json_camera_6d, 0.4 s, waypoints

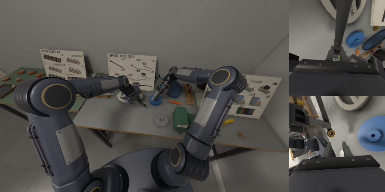R 67 20 686, -60 77 22, 42 7 91, 36. L -32 41 691, 43 52 74, 60 -77 19, 17. Base. Camera 649, 0 -65 -76
{"right": {"position": [0.067, 0.020, 0.686], "rotation": [-0.683, -0.636, 0.359, 0.415, 0.067, 0.907], "gripper": 0.036}, "left": {"position": [-0.032, 0.041, 0.691], "rotation": [-0.671, -0.367, 0.644, 0.604, -0.774, 0.188], "gripper": 0.017}, "base": [0.000, 0.000, 0.000]}

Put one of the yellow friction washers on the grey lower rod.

{"right": {"position": [0.137, -0.003, 0.705], "rotation": [-0.358, -0.612, 0.705, 0.865, 0.067, 0.498], "gripper": 0.036}, "left": {"position": [-0.062, 0.041, 0.698], "rotation": [-0.950, -0.039, 0.309, 0.227, -0.764, 0.604], "gripper": 0.000}, "base": [0.000, 0.000, 0.000]}
